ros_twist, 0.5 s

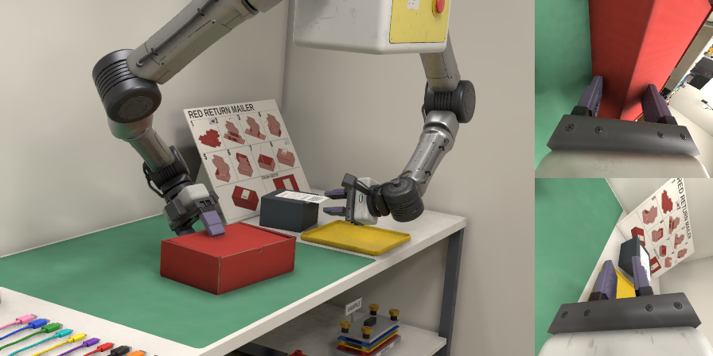R 167 -219 109, 97 -3 -23, 20 -39 90, 26. L 296 78 60, -67 8 -73, -73 9 68, 62. Camera -702 1506 546, 51 -84 -20, -85 -53 7

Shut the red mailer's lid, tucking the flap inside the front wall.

right_twist: {linear: {x: 0.044, y: -0.246, z: -0.043}, angular: {x: -0.61, y: -0.28, z: 0.39}}
right_gripper: {position: 0.026}
left_twist: {linear: {x: 0.000, y: 0.000, z: 0.000}, angular: {x: 0.00, y: 0.00, z: 0.00}}
left_gripper: {position: 0.060}
